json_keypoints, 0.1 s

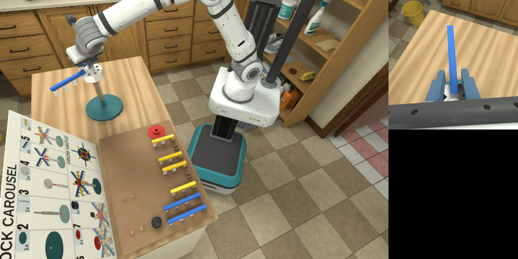R 353 -612 1102, -25 -60 -76, -93 38 0, 26. Base. Camera 892 -51 1605, -60 -10 -80, -28 96 9
{"arm": {"points": [382.9, -539.5, 1193.5, 374.6, -620.1, 1102.1, 332.1, -602.9, 1102.3]}, "base": [0.0, 0.0, 0.000]}

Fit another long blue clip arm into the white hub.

{"arm": {"points": [382.9, -541.0, 1195.5, 377.0, -622.0, 1104.2, 334.0, -605.8, 1104.1]}, "base": [0.3, 0.0, 0.000]}
